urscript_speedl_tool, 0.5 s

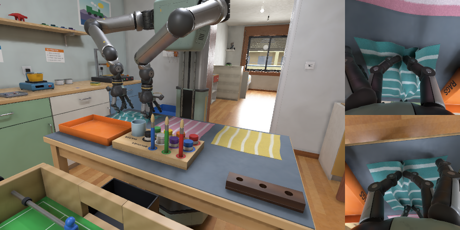R -301 283 1020, 1 100 1, 46 -1 89, 0, tips 0 -10 144, 23 77 145, 0 7 145, -23 89 140. L -129 299 953, 1 100 1, -45 1 -89, 3, tips 0 9 145, 23 -103 129, 0 -11 146, -23 -99 133. Base. Camera 318, 1 29 96, 100 -2 0

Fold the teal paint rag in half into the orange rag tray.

speedl(in_tool([0.000, 0.000, 0.000, 0.00, 0.00, 0.00]), a=5) # right
rq_move(255) # right
set_thumb([0.000, 0.000, 0.000]) # right
set_index([0.000, 0.000, 0.000]) # right
set_middle([0.000, 0.000, 0.000]) # right
set_ring([0.000, 0.000, 0.000]) # right
speedl(in_tool([0.000, 0.000, 0.000, 0.00, 0.00, 0.00]), a=5) # left
rq_move(242) # left
set_thumb([0.000, 0.012, 0.002]) # left
set_index([0.000, 0.000, 0.000]) # left
set_middle([0.000, 0.000, 0.000]) # left
set_ring([0.000, 0.000, 0.000]) # left
set_base([0.000, 0.000, 0.000])
